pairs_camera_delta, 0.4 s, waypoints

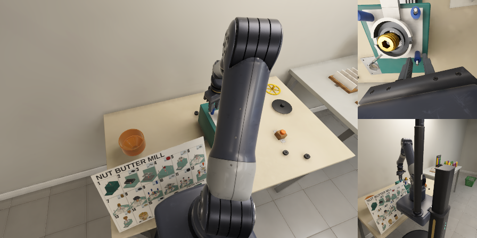R 169 -55 859, 0 60 80, -84 43 -33, 27. Base. Head -17 53. Camera 850, 0 -61 -80

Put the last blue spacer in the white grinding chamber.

position x=+0 y=-33 z=-44 rotation rx=+0.0 ry=+0.0 rz=+0.1 | base forward=+0 left=+0 turn_left=+0.0
